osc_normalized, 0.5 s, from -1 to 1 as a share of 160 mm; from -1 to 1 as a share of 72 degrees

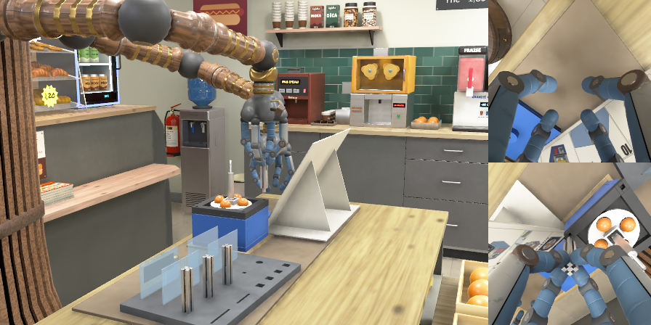R 731 -3 234, 0 0 -100, -96 28 0, 10, tips 0 -15 177, 16 0 177, 0 15 178, -14 0 178. L 721 331 87, 0 0 -100, 27 96 -1, 54, tips 0 36 179, 37 0 179, 0 -37 179, -36 0 179. Base. Camera 890 -1460 493, -14 97 -18, 99 14 -1

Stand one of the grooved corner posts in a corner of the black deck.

[-0.006, -0.008, -0.051, 0.000, 0.000, 0.000, 1.00, 0.000, 0.000, 0.000, 0.000, 0.000, 0.000, 0.000, 0.000, 0.000, 0.000, 0.000, 0.000, 0.000, 0.000, 0.000, 0.000, 0.000, 0.000, 0.45, 0.000, 0.000, 0.000, 0.000, 0.000, 0.000, 0.000, 0.000, 0.000, 0.000, 0.000, 0.000, 0.000, 0.000, 0.000]
